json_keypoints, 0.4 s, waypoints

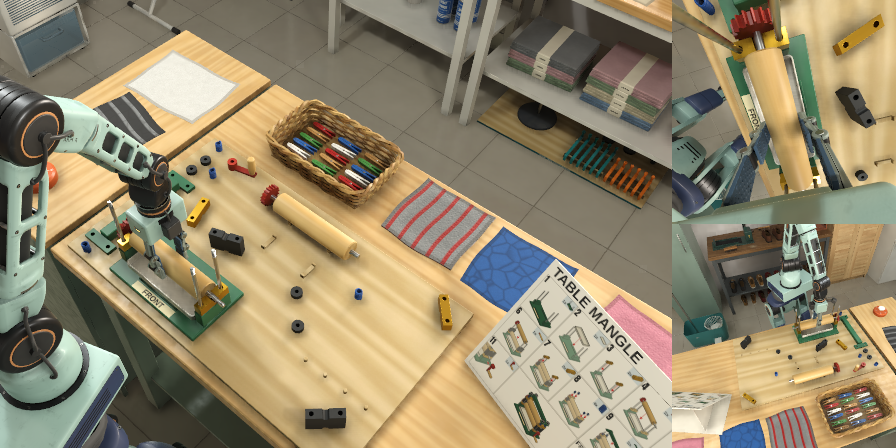R 355 -39 98, 0 0 -100, 95 -32 0, 48. Base. Camera -270 -619 1253, 58 20 -79, 37 -93 3
{"arm": {"points": [355.2, -38.8, 217.7, 322.7, -28.2, 97.7, 387.5, -50.0, 97.7]}, "base": [0.0, 0.0, 0.000]}

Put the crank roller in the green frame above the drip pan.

{"arm": {"points": [356.3, -38.8, 217.9, 317.8, -26.1, 97.8, 395.1, -52.1, 98.0]}, "base": [0.2, 0.0, 0.000]}
